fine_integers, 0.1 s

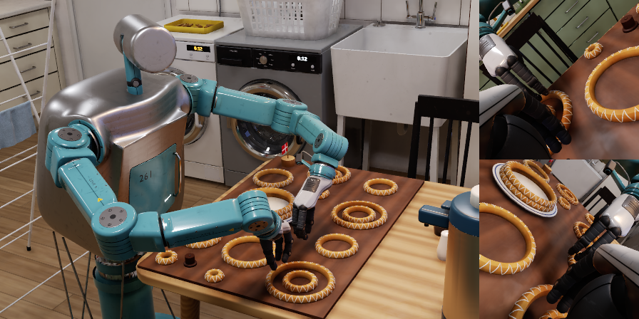R 585 -102 67, 0 8 -100, -3 100 8, 18, tips 15 30 125, 21 63 125, 4 63 125. L 582 49 66, -1 -7 -100, -1 100 -7, 18, tips 15 -30 124, 21 -63 125, 5 -64 125. Base. Camera 1237 -1263 881, -49 78 -39, 86 52 -5
58544,-10171,6659,427,-31363,-1271,1803,1478,3027,12470,2139,6330,12501,416,6330,12477,58178,4904,6643,79,-31269,1106,1841,1461,-3025,12427,2090,-6327,12519,459,-6403,12506,0,0,0

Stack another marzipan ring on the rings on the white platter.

61518,-13585,5859,415,-31402,-1199,1796,1495,3028,12475,2142,6323,12503,413,6337,12474,61277,1234,5843,114,-31374,1153,1868,1474,-3104,12428,2092,-6319,12520,460,-6395,12506,-2,4,0
